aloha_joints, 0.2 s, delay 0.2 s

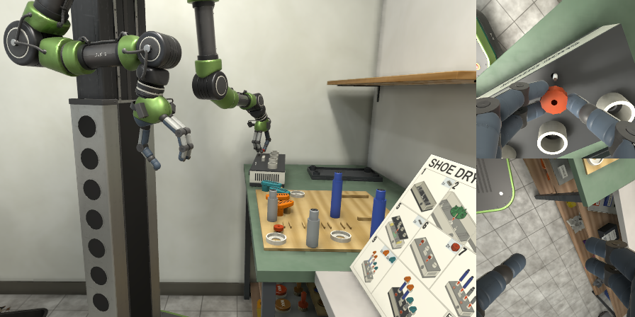R joints -1 -46 139 0 -111 1, 199 -219 239, 37 0 -93, 93 0 37, 60, tips 0 -39 145, 12 38 146, -12 38 146. L joints 79 0 85 12 -46 162, 182 656 115, 0 0 -100, 40 91 0, 17, tips 0 18 145, 12 -15 146, -12 -17 146. Torso joints 839. Base. Camera 585 -866 396, -32 93 -21, 94 33 1
[1.378, 0.004, 1.479, 0.201, -0.804, 2.830, 0.13, 0.000, 0.018, 0.145, 0.012, -0.015, 0.146, -0.012, -0.017, 0.146, -0.012, -0.799, 2.423, 0.004, -1.943, 0.012, 0.47, 0.000, -0.039, 0.145, 0.012, 0.038, 0.146, -0.012, 0.038, 0.146, 0.839, 0.000, 0.000, 0.000]

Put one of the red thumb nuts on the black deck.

[1.409, 0.018, 1.449, 0.226, -0.804, 2.786, 0.01, 0.000, 0.011, 0.142, 0.012, -0.008, 0.144, -0.012, -0.010, 0.144, -0.011, -0.799, 2.423, 0.004, -1.943, 0.012, 0.48, 0.000, -0.040, 0.145, 0.012, 0.037, 0.146, -0.012, 0.037, 0.146, 0.839, 0.000, 0.000, 0.000]
